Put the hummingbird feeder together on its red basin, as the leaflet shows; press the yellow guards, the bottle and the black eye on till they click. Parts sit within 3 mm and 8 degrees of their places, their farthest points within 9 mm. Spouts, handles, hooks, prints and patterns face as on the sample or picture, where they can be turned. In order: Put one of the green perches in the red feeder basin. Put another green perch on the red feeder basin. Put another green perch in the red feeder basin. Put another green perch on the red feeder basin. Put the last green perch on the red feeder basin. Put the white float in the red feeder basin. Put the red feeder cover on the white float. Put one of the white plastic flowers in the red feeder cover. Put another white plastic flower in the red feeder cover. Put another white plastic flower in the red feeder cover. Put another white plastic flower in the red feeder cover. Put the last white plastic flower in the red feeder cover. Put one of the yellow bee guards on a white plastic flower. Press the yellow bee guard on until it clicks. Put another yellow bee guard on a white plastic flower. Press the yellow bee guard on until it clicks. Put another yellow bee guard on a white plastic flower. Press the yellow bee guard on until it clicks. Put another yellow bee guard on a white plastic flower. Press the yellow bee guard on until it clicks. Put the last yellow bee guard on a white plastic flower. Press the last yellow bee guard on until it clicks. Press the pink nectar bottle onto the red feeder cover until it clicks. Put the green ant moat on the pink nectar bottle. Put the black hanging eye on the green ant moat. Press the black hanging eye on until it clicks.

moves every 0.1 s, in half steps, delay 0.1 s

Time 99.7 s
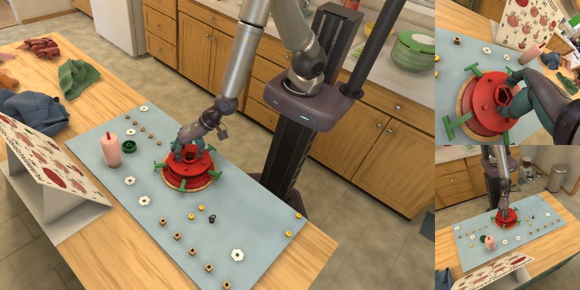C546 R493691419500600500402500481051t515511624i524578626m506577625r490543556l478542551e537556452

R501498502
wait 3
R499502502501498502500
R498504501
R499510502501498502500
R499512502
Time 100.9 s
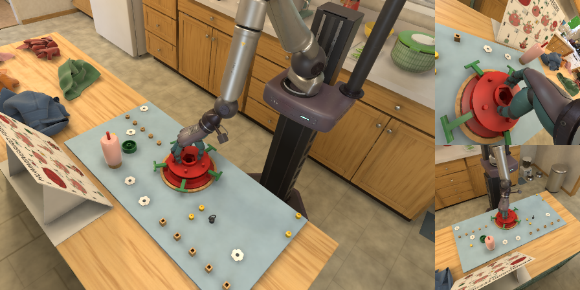C546 R492694419499600501402499480051t515511624i524578626m506577625r490543556l478542551e534559451

R499512502e479516511
R502512501e483514508
Re488510505
hold
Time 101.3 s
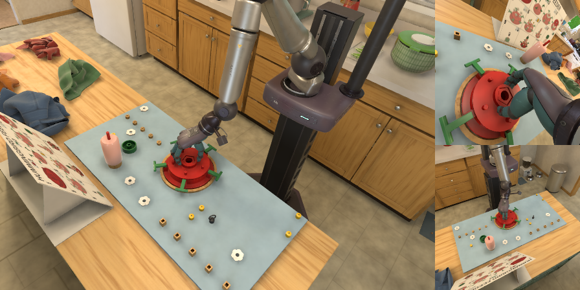C546 R492696419499600501402499480051t515511624i524578626m506577625r490543556l478542551e531561453

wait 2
Rt501518498i499492499m500491498
Rt500506500i500497500m500497500
Rt500499500i500501500m500501500
Rt500497500i500503500m500503500
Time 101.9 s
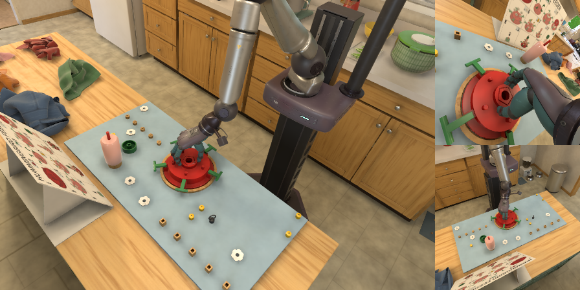C546 R492696419499600501402499480053t515510624i524578626m506578626r490543556l478542551e530561453

Rt500495500i500505500m500505500
Rt500493500i500509500m500510500r500498504l500498503
Rt500497500i500507500m500508500r500499504l501497505
Rm500504500r500498507l500499503
Rt500502500r500500504l501499505
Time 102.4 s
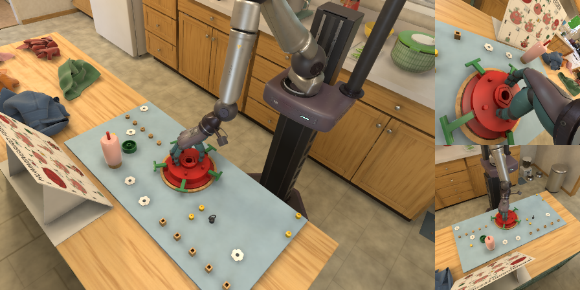C546 R492696419499600501402499480068t515504625i524587626m506587626r490542559l478540553e530561453

R501488502r500500504
R501478502r500500502l501499504
R501470502r500500502
R500470500
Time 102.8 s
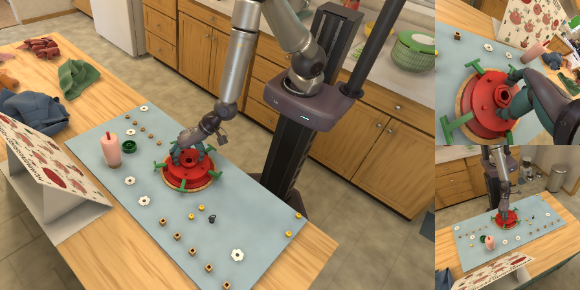C546 R492695419499600501402499480067t515506625i524588626m506587626r490541564l479539558e531560454

R500480500r500499501l500500501
R500488500r500499501
hold
Rr500500501
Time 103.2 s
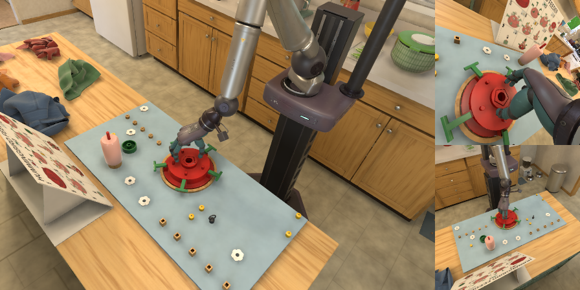C546 R492691419499600501402499480067t515506625i524588626m506587626r490540565l479539559e534557454

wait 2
Rm500499499
Rt500496500i498505500m499488496
Rt500489500i495512500m499469482
Rt500484499i493516498m500462464
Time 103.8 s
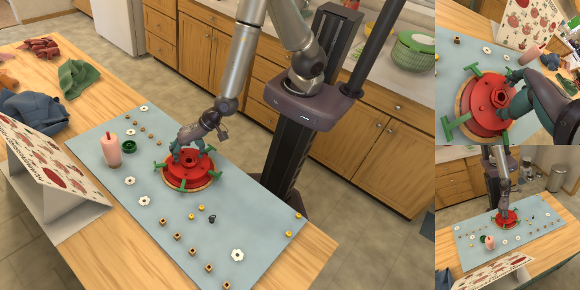C546 R492691419499600501402499480066t515504625i523590626m506580623r490540566l479539560e534557454

Rt500486499i493513498m501470460
Rm501486470
hold
Rm500498493
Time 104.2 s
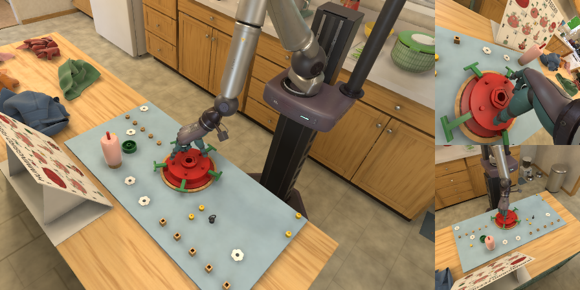C546 R492691419499600501402499480072t515489623i515606624m506544580r490540566l479539560e534557454

Rm500500495
hold
hold
hold
R494480498500498500500
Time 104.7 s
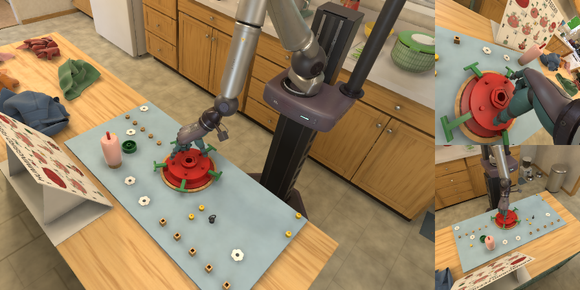C546 R492691419499600501402499480072t515488623i515606623m506544574r490540566l479539560e534557454

R481464495500496500500t500505501i500490502
R448468484500490500500t500511501i500482498
R414488473500482500500t500514501
R388512462500476500500t500512498i500487489e458540487
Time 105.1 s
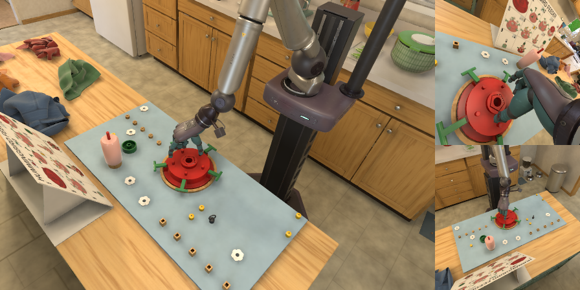C546 R488687418499600501403499477057t515496624i515591624m506544574r490540566l479539560e537555454

R376526459500474500500t500511492i501489485e447554482
R374530459498474499500t501513484i500496492e444564477
R374530459498474499500t501510485i501497493e443570475
R374530461498474499500t500505497i500497497
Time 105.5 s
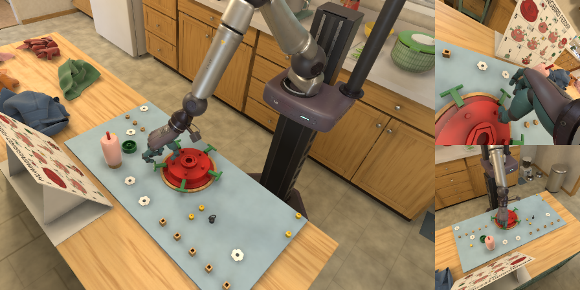C546 R468691411500600501407500463035t516513614i516580611m506544574r490540566l479539560e530562451

R378534460500474500500t499503504i501491495m500500498r500500498l500500498
R393550466500478500500t500501498i500499499m501500500r500499500l501500500
R416564472499482502500t500504495i500498499r500500499l500500499
R449566482t500500494i499504501m500500501r500500501l500500501
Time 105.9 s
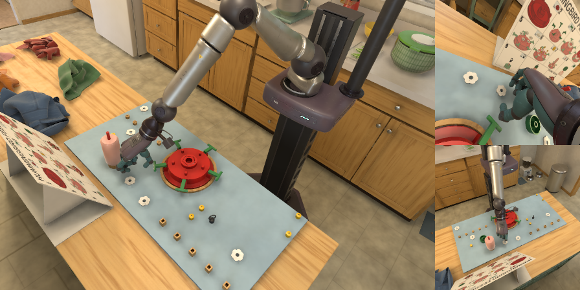C546 R448698404501600501413501450028t516517611i516575607m506544573r490540565l479539559e521575446

R475554493
R492532498
Ri500501500
R502504501
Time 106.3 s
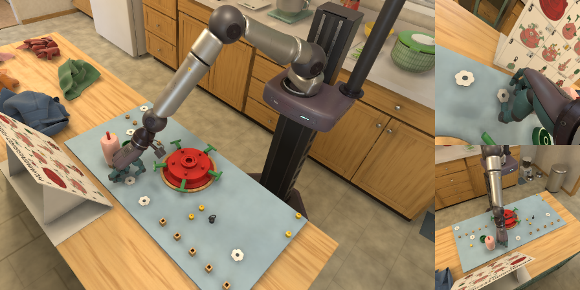C546 R443706403500600500415500448029t516516607i516578608m506544574r490540566l478539560e515586446

hold
hold
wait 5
R501512502
R503524503500498500500
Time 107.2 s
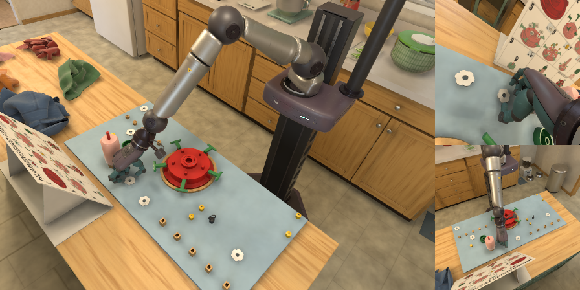C546 R443707402500600500415500448030t516516607i516578608m506544574r490540566l478539560e515587446

R503530503
R501524502
R502514501
R502506501
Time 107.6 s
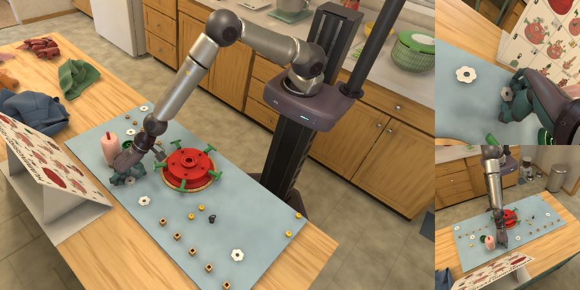C546 R444711403500600500415500447030t516516607i516578608m506544574r490540566l478539560e513590448

hold
Rt501506499i501495500
hold
hold
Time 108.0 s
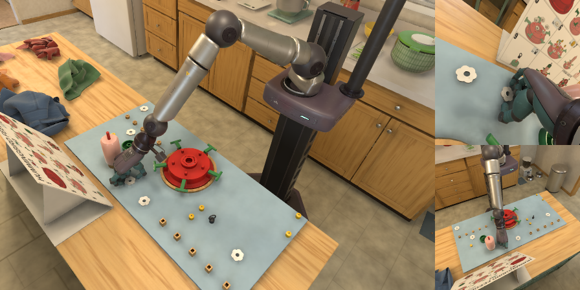C546 R443711403500600500415500447029t516517607i516577607m506544574r490540566l478539560e512590448

Ri500496501
Ri500496501
Ri500496501
Rt499496501i500496501
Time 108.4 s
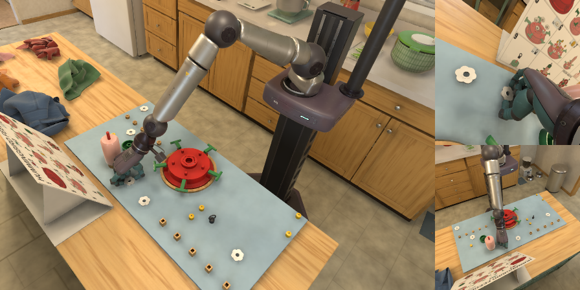C546 R443711402499600500415500447021t517522606i517573607m506544574r490540566l478539560e512590448

Ri500496501
Rt500497500i501496500
Ri500495500
hold
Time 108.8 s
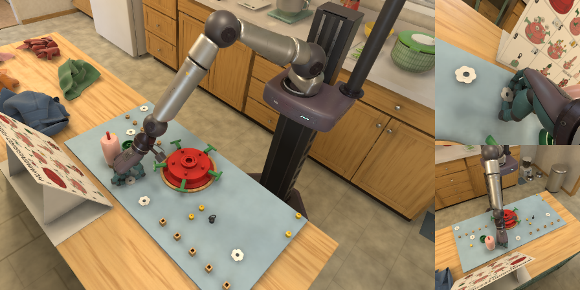C546 R443711402499600500415499447021t516520606i517568607m506544574r490540566l478539560e512590448

Ri500500501
Rt500503500i500499500m500500499r500500499l500500499
Rt500507499i500496498m500500497r500500497l501500497
R504502501t500508499i501494498
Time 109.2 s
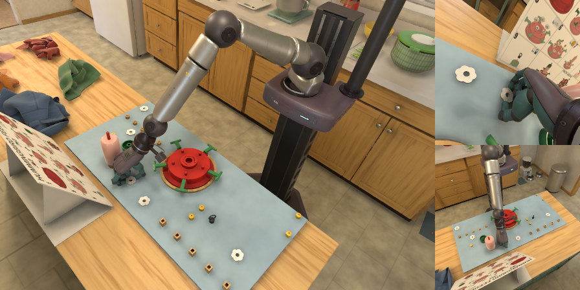C546 R443711403500600500415500447020t516520606i517566607m506544574r490540566l478539559e512590448

R504492501m500500497r500500497
R502482501t501507498i502491497m500500497r500500497l501501497
R504464501m500500497
R510446503498502499500m500500497r500500497
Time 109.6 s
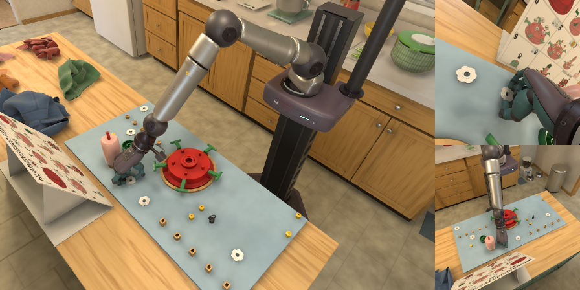C546 R444710403500600500415500447018t517523607i518567608m506544569r490540562l479540556e513590448

R532428502498506499500t500506497i501491497m500500497r500500497l500500498
R557418505500508500500
R590428505500514500500m500500497r500501497l500500498
R611448509502516501500e560416499
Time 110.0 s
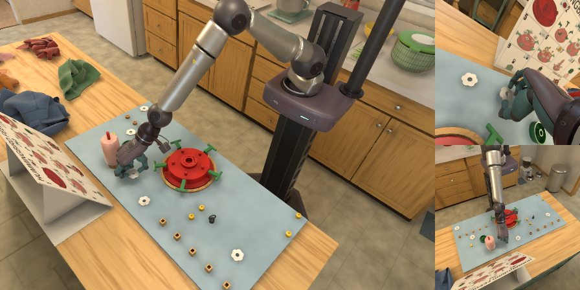C546 R449699403500600500414500450018t517523607i518567608m506544566r490540559l479540553e518580447

R626468508500520500500e555428502
R632476510500520500500m500501498r499501499l500501499
R632480508501520498500
R632482510501520498500
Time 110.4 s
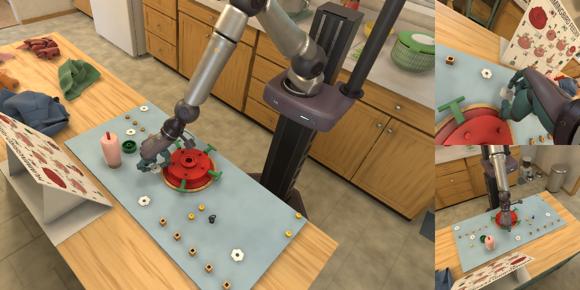C546 R469693404499600499409499459018t517523607i518567608m506544564r490541557l479541552e527567448

R622494509501518498500r500502499l500501499
R608508508500516500500
R575522507e506502485
R540530504e492514483
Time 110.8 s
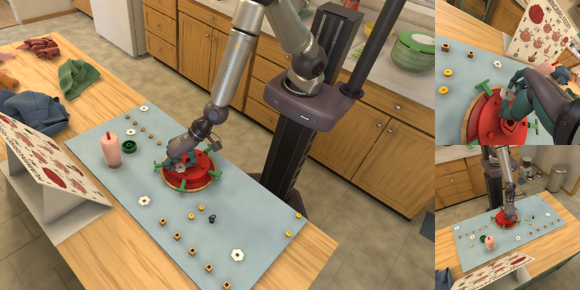C546 R488692405500600500405500469018t517523607i518567608m506545563r490543556l478542551e533561448

R516524502501502498500e489516487
hold
hold
hold
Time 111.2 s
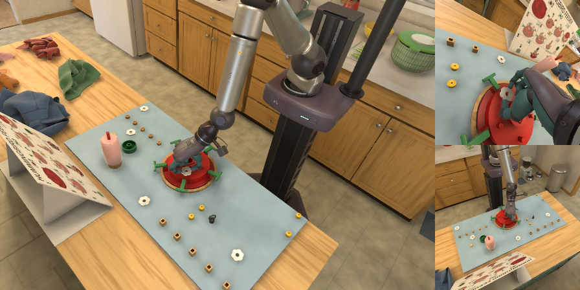C546 R491696405500600500404500470018t517523607i518567608m506545563r490543556l478542551e532563446

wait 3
R499500504498502499500
R498502506496508499500
R498506508494510498500
R500510506
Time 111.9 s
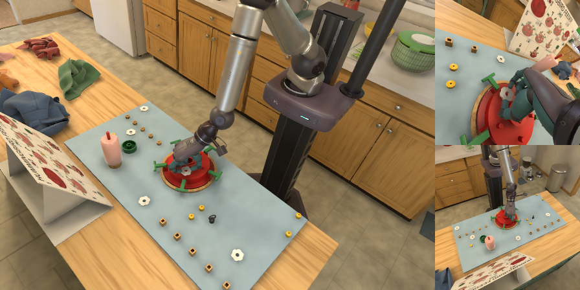C546 R491696406501600499404500472018t517523607i518567608m506545563r490543556l478542551e532563446

R501512504
R501514502
R502514501
R502514501
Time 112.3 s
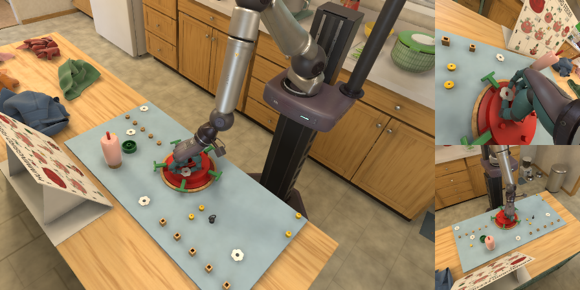C546 R491698406501600497403500475018t517523607i518567608m506545563r490543556l478542551e530564447

R502514501
hold
R499506502t498505497
hold
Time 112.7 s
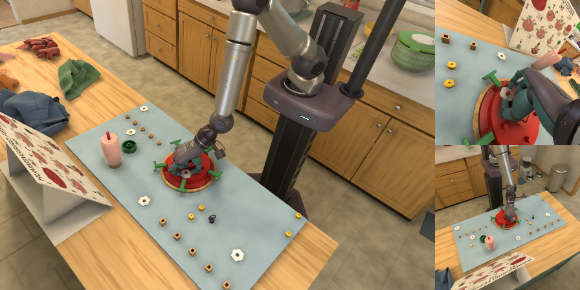C546 R491700406501600497403500475018t517523607i518567608m506545563r490543556l478542551e528567447

hold
hold
Rt500504498i501492497
Rt500502499i500496499
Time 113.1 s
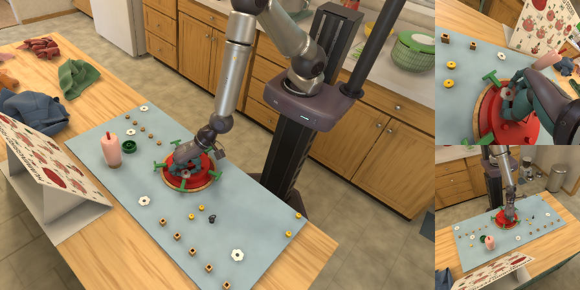C546 R491701406501600497403500475018t516523607i518568608m506545563r490543556l478542551e527567447

Rt500499500i500501500
Rt500497500i500503500
Rt499495500i500505500
Rt498493500i499508500m500499504r500498504l500499503
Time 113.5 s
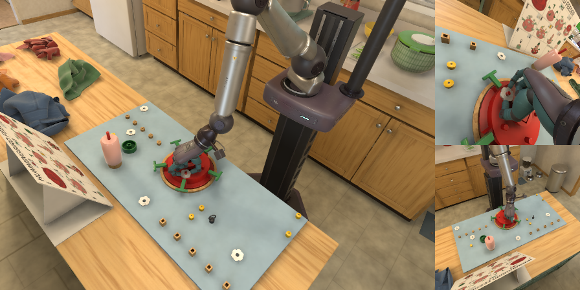C546 R491701406501600497403500475021t516521607i517570608m506545563r490543556l478542551e527567447

Rt500497499i499506499m500498507r500499503
Rt501500499m500499509r500498507l501498506
R502498501r500500504l500499503
R504480499i500499500m500501504r500500504
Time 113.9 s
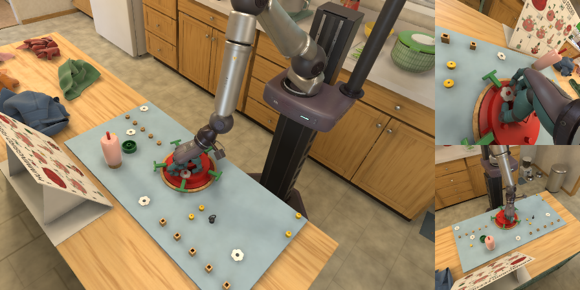C546 R491701406501600497403500475027t515518607i517576607m506543571r490541561l478540555e527567447

R508460494500498500500t500498500i499502500m500500502r500500502l500500502
R523454467499486502500m500500502r500500502
R544464435499474502500r500500502
R564484405501460502500r500500502l500500502e529494462
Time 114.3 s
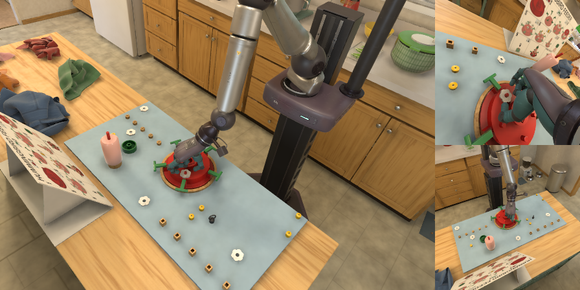C546 R493695403501600497404500471029t516517607i516578607m506543574r490541564l478540558e531563447

R572498391502456501500r500499501e523506450
R576506384502452501500r500499501l501500501e519516445
R578510384500452500500e514520446
R580512385499452502500
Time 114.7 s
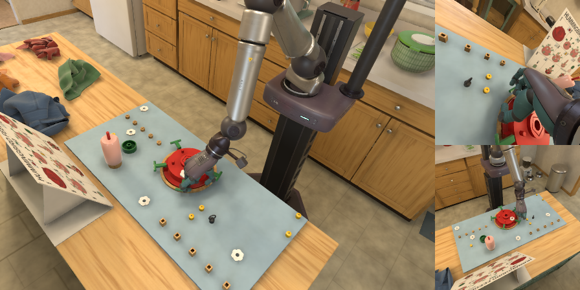C546 R504695386501600499414500449030t516516607i516578607m506543574r490540566l478540559e535563440

R578512384499454502500
R578512384499454502500
R578512384500452500500e525528438
R578512384500452500500e531528436
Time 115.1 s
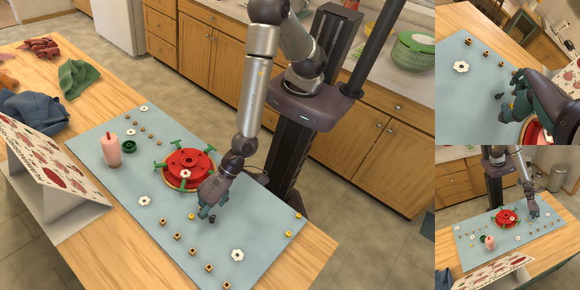C546 R515697369500600499428499430030t516516607i516578607m506543574r490540566l479540559e538567431

R578512386502452501500e536530433
R572520393502456501500e531538436
R565530403500460500500e522548440
R547538432500472500500e506550454
